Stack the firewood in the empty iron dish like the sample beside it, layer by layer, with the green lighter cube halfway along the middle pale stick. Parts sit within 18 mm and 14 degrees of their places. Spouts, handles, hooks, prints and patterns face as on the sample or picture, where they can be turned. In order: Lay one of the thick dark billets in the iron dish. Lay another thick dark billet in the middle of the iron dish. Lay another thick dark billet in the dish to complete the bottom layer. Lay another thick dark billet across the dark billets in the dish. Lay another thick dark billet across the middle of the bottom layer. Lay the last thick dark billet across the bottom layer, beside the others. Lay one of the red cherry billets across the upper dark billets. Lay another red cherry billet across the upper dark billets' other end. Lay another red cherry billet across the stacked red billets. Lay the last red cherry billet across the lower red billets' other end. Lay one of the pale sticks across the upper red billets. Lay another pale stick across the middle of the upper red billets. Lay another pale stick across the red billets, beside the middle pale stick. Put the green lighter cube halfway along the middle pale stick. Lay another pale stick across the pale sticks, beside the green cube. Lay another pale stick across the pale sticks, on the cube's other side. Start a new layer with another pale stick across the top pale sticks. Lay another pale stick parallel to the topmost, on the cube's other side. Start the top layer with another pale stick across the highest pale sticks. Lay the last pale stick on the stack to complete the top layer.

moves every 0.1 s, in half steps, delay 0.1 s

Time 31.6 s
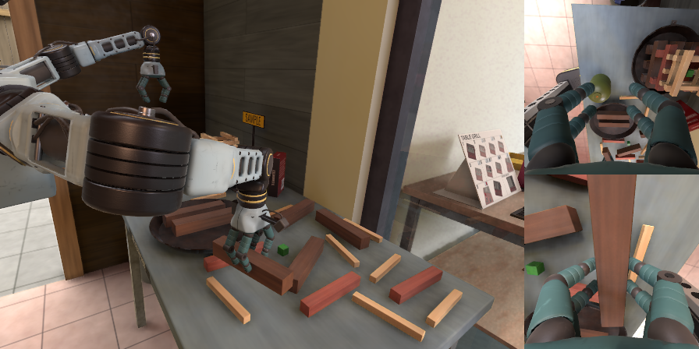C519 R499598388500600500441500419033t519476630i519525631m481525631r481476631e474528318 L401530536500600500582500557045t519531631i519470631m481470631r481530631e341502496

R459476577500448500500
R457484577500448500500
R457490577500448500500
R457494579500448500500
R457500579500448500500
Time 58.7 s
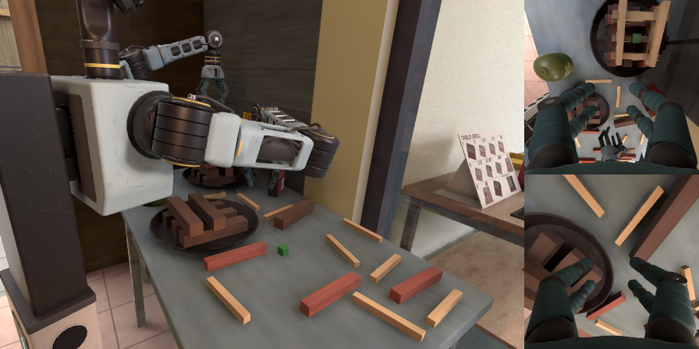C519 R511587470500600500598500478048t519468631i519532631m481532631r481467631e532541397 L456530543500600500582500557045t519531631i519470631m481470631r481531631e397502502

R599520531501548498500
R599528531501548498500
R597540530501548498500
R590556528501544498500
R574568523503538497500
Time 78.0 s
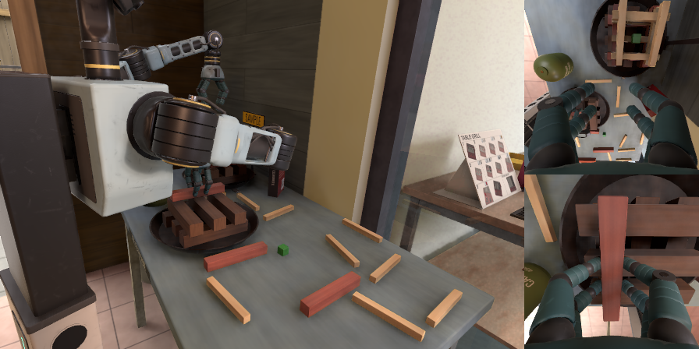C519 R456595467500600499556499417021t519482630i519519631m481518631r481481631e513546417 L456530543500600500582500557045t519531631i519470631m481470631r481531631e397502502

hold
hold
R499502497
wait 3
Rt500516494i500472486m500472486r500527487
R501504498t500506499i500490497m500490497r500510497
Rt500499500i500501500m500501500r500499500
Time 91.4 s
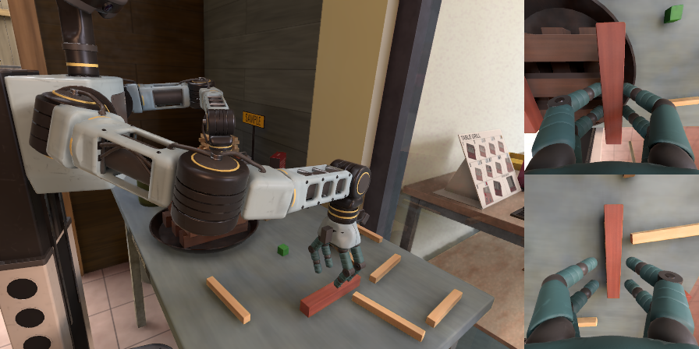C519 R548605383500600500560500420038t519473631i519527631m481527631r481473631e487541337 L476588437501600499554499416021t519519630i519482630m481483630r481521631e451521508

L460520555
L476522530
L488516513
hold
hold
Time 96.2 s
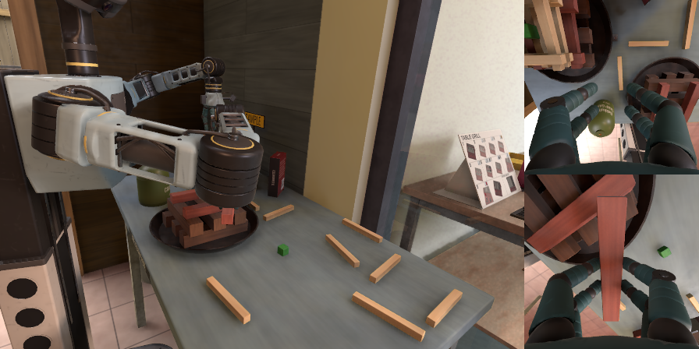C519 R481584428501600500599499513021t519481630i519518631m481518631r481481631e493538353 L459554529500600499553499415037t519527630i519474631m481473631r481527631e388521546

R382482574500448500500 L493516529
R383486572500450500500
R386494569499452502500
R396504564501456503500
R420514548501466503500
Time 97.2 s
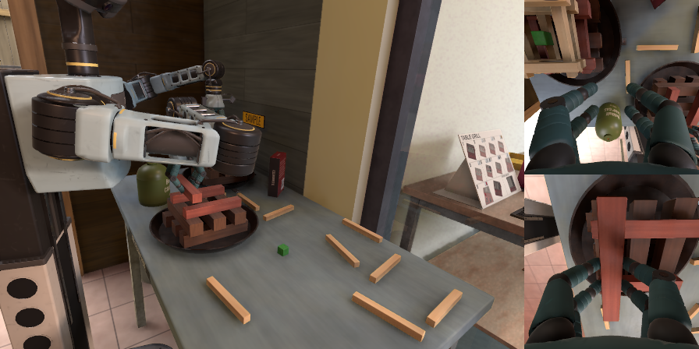C519 R451584448501600500584499555021t519481630i519518631m481518631r481481631e491538384 L458556533500600500553500415037t519527630i519474631m481473631r481527631e386522546

R499502497
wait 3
R499502496 L499500496
hold
Rt500521491i500466481
hold
R499502497
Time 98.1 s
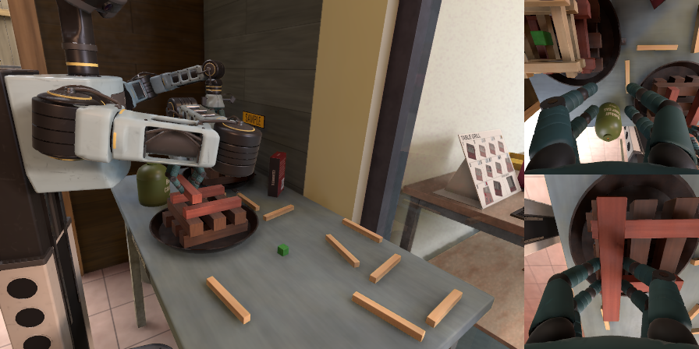C519 R451584447500600500584499555021t519481630i519518631m481518631r481481631e491538383 L458556532500600499553500415037t519527630i519474631m481473631r481527631e386522546

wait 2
R501510498500498500500
R501518498500496500500
R501524498
R501526498500496500500
R499524497
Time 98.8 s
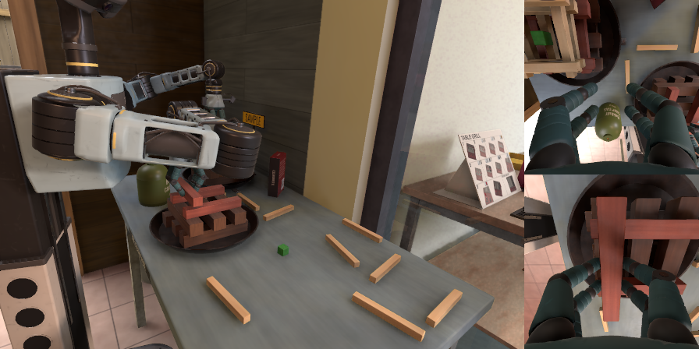C519 R452587447500600500583500556021t519481630i519518631m481518631r481481631e491539383 L458556532500600499553500415037t519527630i519474631m481473631r481527631e386522546

R499522497
hold
hold
hold
hold
R499504497t500511496i500481492m500481492r500519492 L507506490t500496500i500504500m500505500r500495500
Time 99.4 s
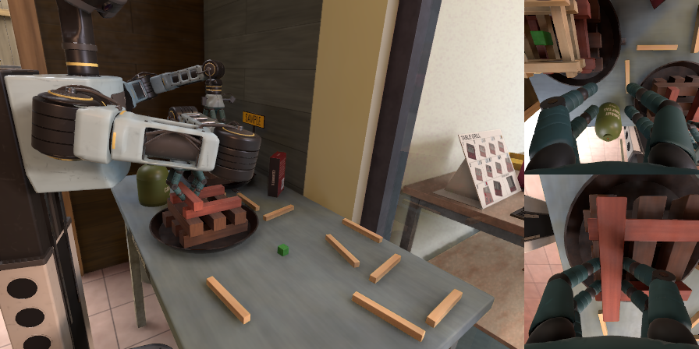C519 R452589447500600500582500557021t519481630i519518631m481518631r481481631e491540382 L458556532500600499553500415037t519527630i519474631m481473631r481527631e386522546

Rt500501500i500501500m500499500r500499500 L521514479500498500500
Rt500498500i500502500m500502500r500498500 L545528464500496500500m500504500e542484499
Rt500496500i500504500m500504500r500496500 L566542449500494500500i500503500m500503499r500497499e564482497
Rt500494500i500506500m500507500r500495500 L585554436501492498500t500493499i500511498m500511497r500489497
R499502497t500494501i500506500m500508500r500495500 L595560429501492498500t500499500i500503499m500504499r500497499
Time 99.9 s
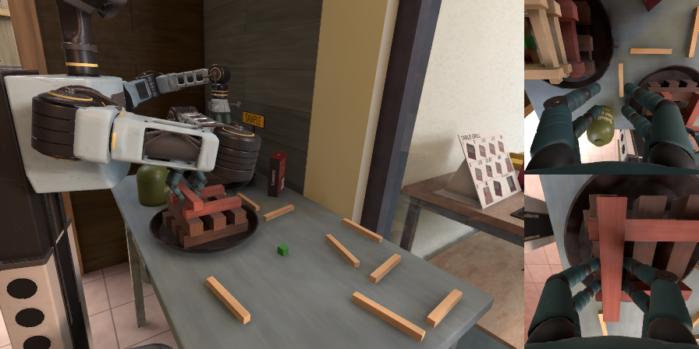C519 R452590447500600500582500557030t519476630i519523631m481523631r481476631e491541382 L468562526499600499555500417026t519522630i519480630m481480630r481520630e396519545

R499488497t500497501i500504500m500505500r500497500 L601564425501492498500t500494499i500509498m500509498r500490498
R499472496m500502500 L602568423501492498500t500502501i500495502m500494502r500505502
R505452489502504501500 L602568423501490498500i500495502m500494502
R513440477502508501500 L602570423501490498500
R534440450500518500500 L600570422499490497500
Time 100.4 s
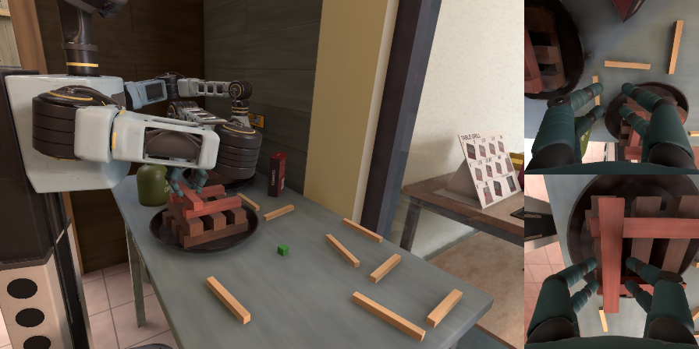C519 R452583446500600501583499556037t519473631i519527631m481527631r481473631e492538381 L489575511499600500560501420026t519521631i519480631m481480631r481521631e419520539

R553448424500528500500e520458408 L600572422499492497500
R568464402498536499500e517454380 L599574424499492496500i500499500e603524432
R574478389498542499500e507464358 L599576424501492496500e598524422
R578490384498544499500e492480351 L597578425501492496500
R579500382500544500500e476494344 L594582427501492498500
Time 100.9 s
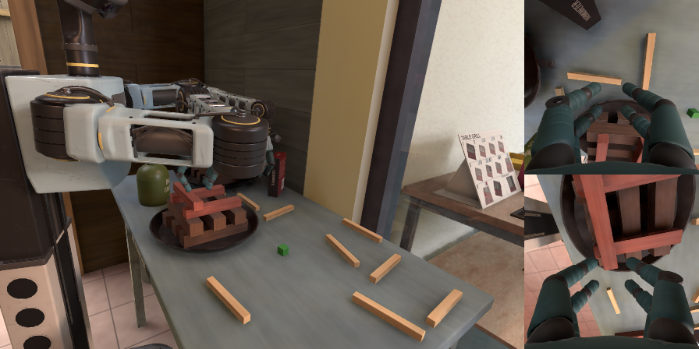C519 R465576428500600501594499534037t519473631i519527631m481527631r481473631e494531358 L509590496499600500565501424027t519522631i519478631m481479631r481522631e439525525

R581506383500544500500 L588582433501492498500
R581510383497544501500 L577580440499492496500
R581516383497544501500 L555572457499494496500
R581518383498544499500 L534556473
R580522385498544499500 L517534486
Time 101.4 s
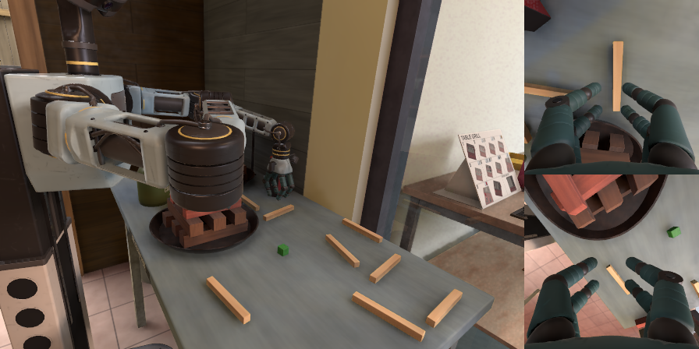C519 R482577404500600501600500504037t519473631i519527631m481527631r481473631e484531328 L523605485499600500569500427027t519522631i519478631m481479631r481522631e452533506

R580524385498544499500
R580526385498544499500
R580528385498544499500
R580530385499544497500 L497502501
R581530383497544497500 L497502501
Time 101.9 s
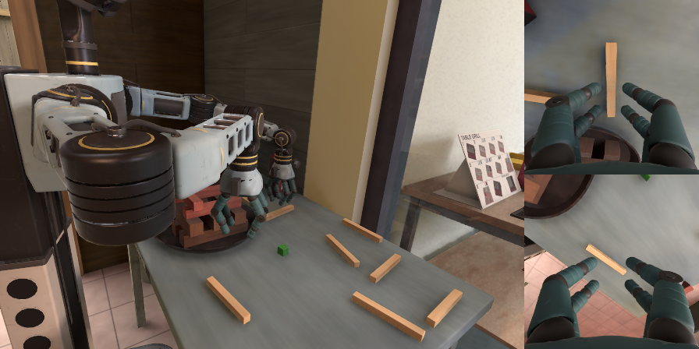C519 R499582381500600501597501474037t519473631i519527631m481527631r481473631e468530311 L524607484500600500569500427027t519522631i519478631m481479631r481522631e452535504

R580532385496542499500
R578534384498542499500
R578536386498542499500
R578540386499544497500
R579542387499544497500
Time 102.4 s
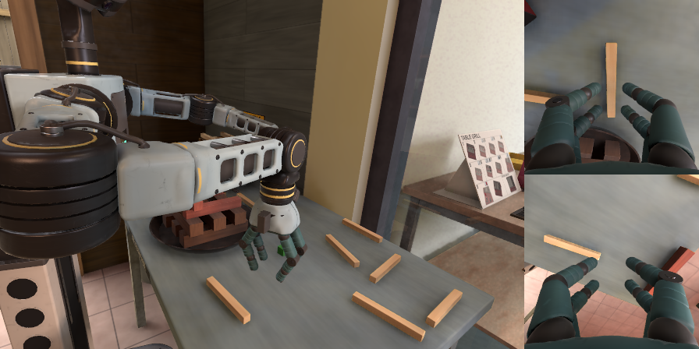C519 R515589358499600501584501446037t519473631i519527631m481527631r481473631e459529305 L524607484500600500569500427027t519522631i519478631m481479631r481522631e452535505

R579544387499542497500
R579546388499542497500
R576550390498540499500
R572552397498538499500
R563554406496534499500
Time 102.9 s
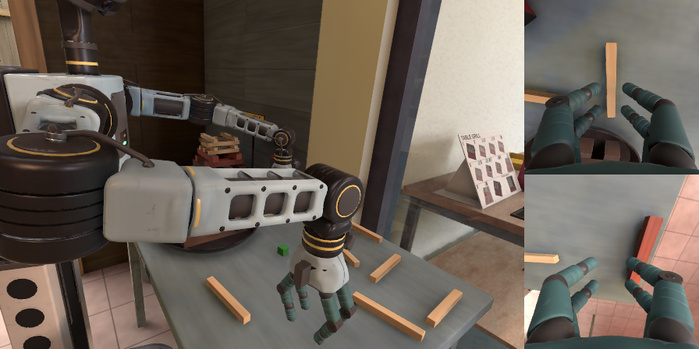C519 R531598335499600501566501424037t519473631i519527631m481527631r481473631e461531306 L524607484500600500569500427027t519522631i519478631m481479631r481522631e452535505

R547550431497526497500
R529542455497518497500
R515528478
R505516491
hold
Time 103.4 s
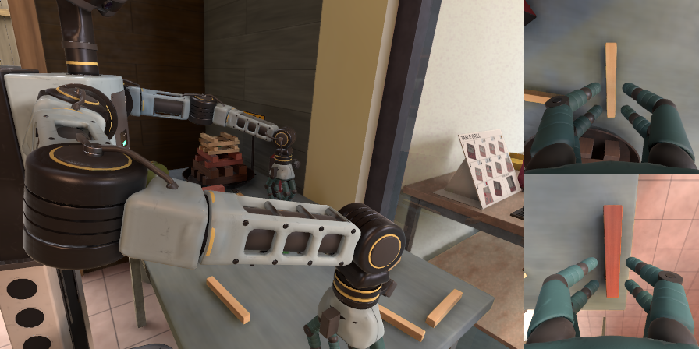C519 R537605326500600500555500417037t519473631i519527631m481527631r481473631e465534309 L524607484500600500569500427027t519522631i519478631m481479631r481522631e452535505

hold
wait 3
R497500501
R497500503 L497502503
R496498505
hold
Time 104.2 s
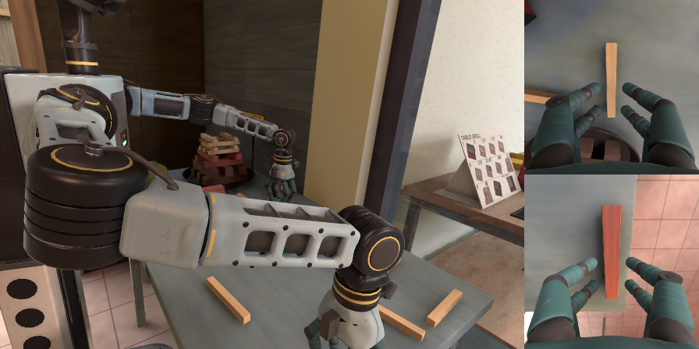C519 R537606326500600499555499417037t519473631i519527631m481527631r481473631e464534309 L524607485500600500569500427027t519522631i519478631m481479631r481522631e452535505

hold
hold
hold
R499514497
R499528497
R499548497
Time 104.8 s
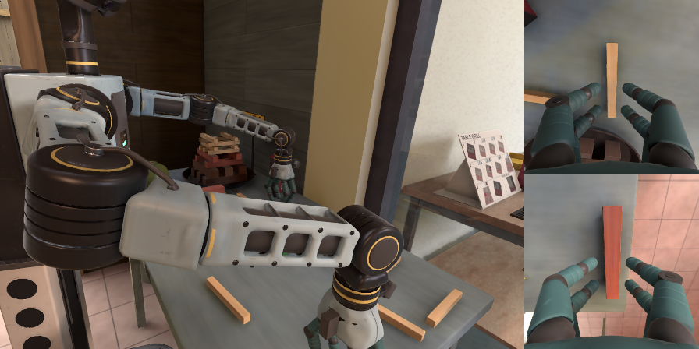C519 R537607326500600499555499417037t519473631i519527631m481527631r481473631e465534309 L524607485500600500569500427027t519522631i519478631m481479631r481522631e452535505

R501558498
R499556497
R498544499
R498526499501502498500
hold
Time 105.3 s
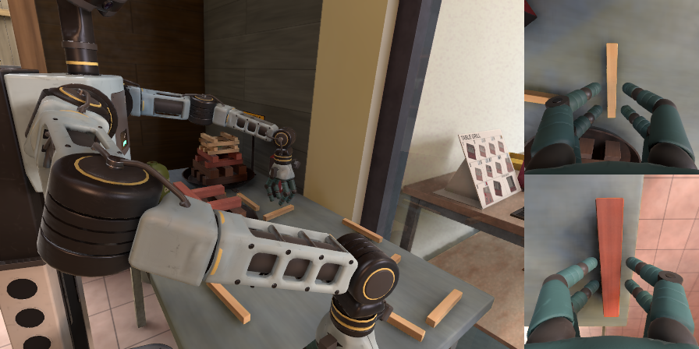C519 R537617325500600500555500417037t519473631i519527631m481527631r481473631e466537310 L524607485500600500569500427027t519522631i519478631m481479631r481522631e452535505

hold
R497502501500500500500
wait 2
Rt500505500i500495500m500495500r500505500
R497502501
Rt500505500i500495500m500494500
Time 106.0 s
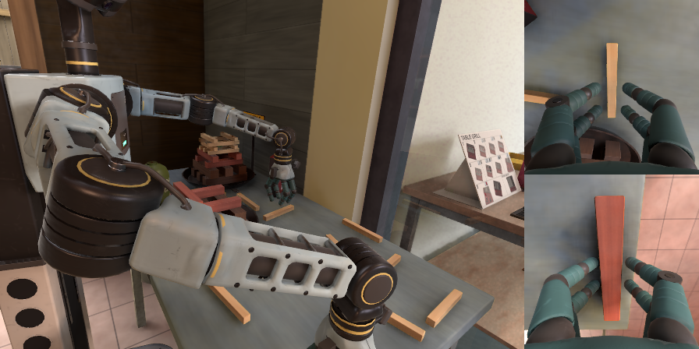C519 R537617325500600500555500416031t519477631i519524631m481524631r481476631e466537311 L524607485500600500569500427027t519522631i519478631m481479631r481522631e452535505

Rt500505500i500495500m500494500r500504500
Rt500505500i500495500m500495500r500504500
Rt500501500i500498500m500499500r500504500
Rt500505498i500493498m500492497r500506498
R500498500t500514494i500479491m500478491r500520492
R500486500t500522490i500467483m500466483r500531484
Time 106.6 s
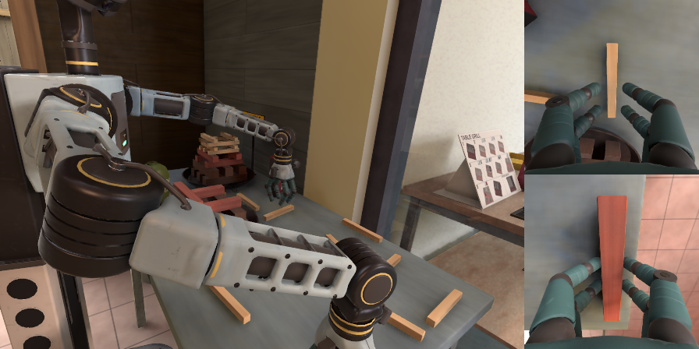C519 R537618326500600500555500416023t519481631i519520631m481519631r481481631e466537311 L524607485500600500569500427027t519522631i519478631m481479631r481522631e452535505

R497468503t500524489i500465481m500464480r500534482
R490452520500506500500t500523489
R478442543500514500500
R465438573500524500500
R452440600500532500500t500522490
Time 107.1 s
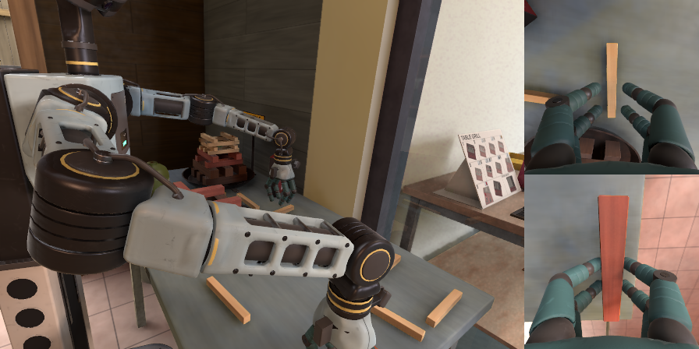C519 R535609331500600500550499413021t519482630i519519631m481519631r481481630e464534309 L524607485500600500569500427027t519522631i519478631m481479631r481522631e452535505

R442444618500538500500
R439450628500542500500
R436454631502544501500
R437456633502544501500e526496517
R435460635501544503500
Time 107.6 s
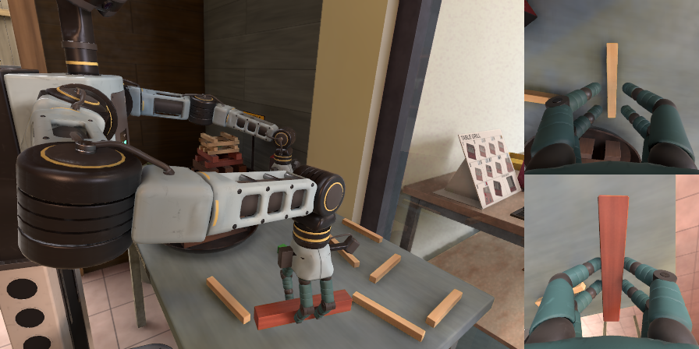C519 R524598356501600499523499403021t519482630i519519631m481519631r481481630e464533308 L524607485500600500569500427027t519522631i519478631m481479631r481522631e452535505

R435464635501544503500
R435466635501544503500
R435468635502544501500
R434468637500544500500
R434470637500544500500
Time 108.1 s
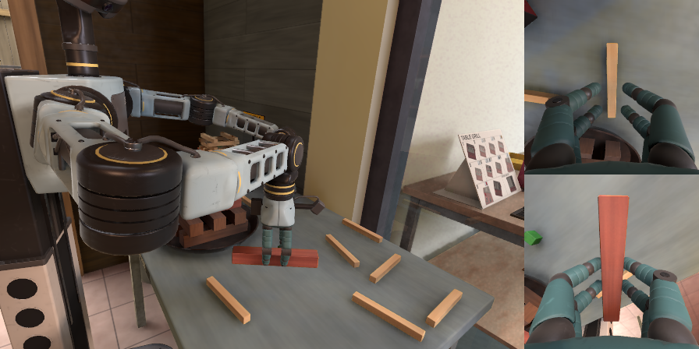C519 R512591383501600499492499400021t519482630i519519631m481519631r481481630e474534317 L524607485500600500569500427027t519522631i519478631m481479631r481522631e452535505

R434472637500544500500
R435474635502544501500
R435476635502544501500e561506605
R435476635502544501500e557502614
R434478637502546501500e550500622
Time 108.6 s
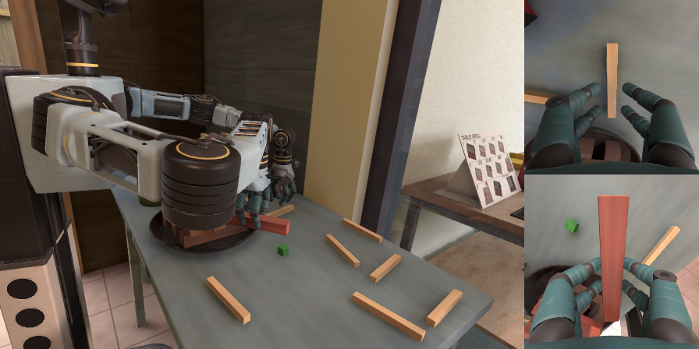C519 R499585411500600499462499407021t519482630i519519631m481519631r481481630e488536336 L524607485500600500569500427027t519522631i519478631m481479631r481522631e452535505

R434480637502546501500
R434482637502546501500
R433484634502544501500
R435486635502544501500
R435490635502544501500
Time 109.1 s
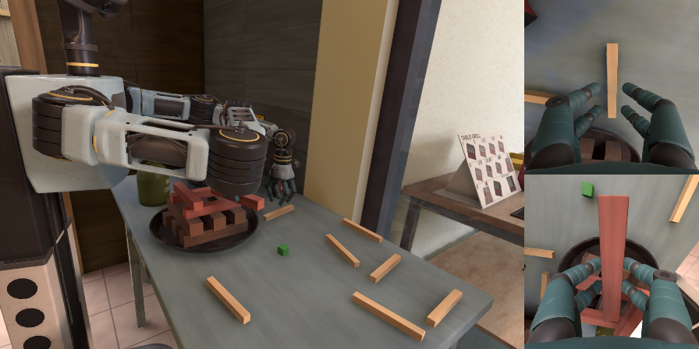C519 R486582439500600499435499424021t519482630i519519631m481519631r481481630e494536364 L524607485500600500569500427027t519522631i519478631m481479631r481522631e452535505

R436496631502544501500
R441504622500540500500
R454514594501532498500
R468520563503522499500
R484518533
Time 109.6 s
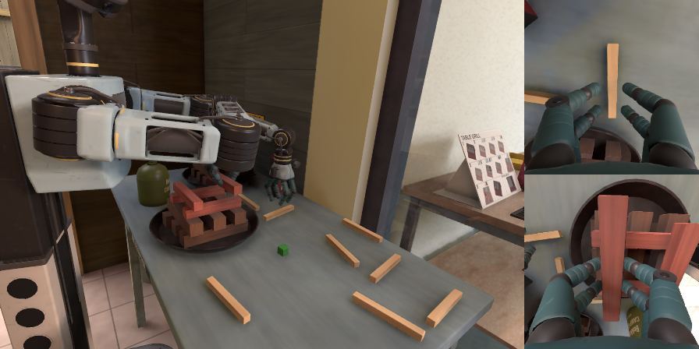C519 R476582462500600498418499443021t519482630i519519631m481519631r481481630e490536388 L524607485500600500569500427027t519522631i519478631m481479631r481522631e452535505

hold
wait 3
L498500499
hold
hold
R499502497
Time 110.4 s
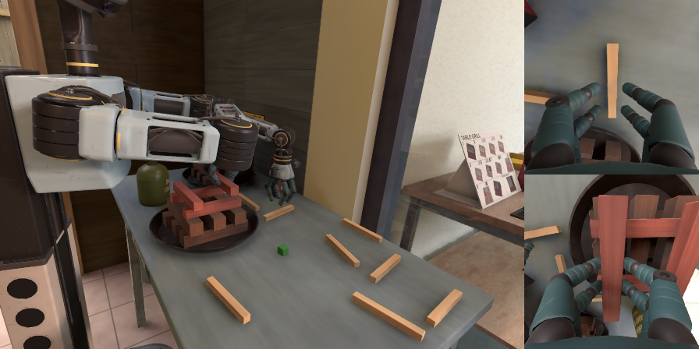C519 R475584463500600500417500444021t519482630i519519631m481519631r481481630e490537389 L524607485500600500569500427027t519522631i519478631m481479631r481522631e452535505

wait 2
R499508497 L499514497
R499516496500498500500 L499528497500498500500
R499524496 L499548497
R499528497 L499558497
R498526499 L497556497
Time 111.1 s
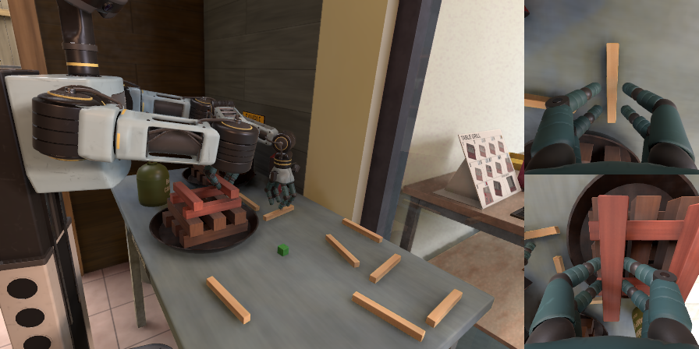C519 R475587463500600500417499444021t519482630i519519631m481519631r481481630e490538388 L524613485500600499569500428027t519522631i519478631m481479631r481522631e453538503

R498520499 L499544497
hold
L499512497
hold
hold
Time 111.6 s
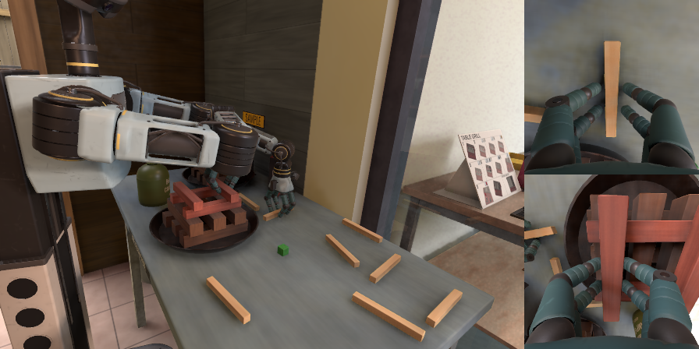C519 R475589463500600500417500444021t519482630i519519631m481519631r481481630e490539388 L524619484500600500569500428027t519522631i519478631m481479631r481522631e453541501

R498502499
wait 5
R498502499t500511496i500481492m500481492r500518492 Lt500495500i500506500m500505500r500495500
Rt500499500i500500501m500499500r500499500 L499502497
R498504499t500498500i500502500m500502500r500498500 Lt500495500m500505500r500495500
Rt500497500i500504500m500504500r500496500 Lt500495500i500506500m500505500r500495500
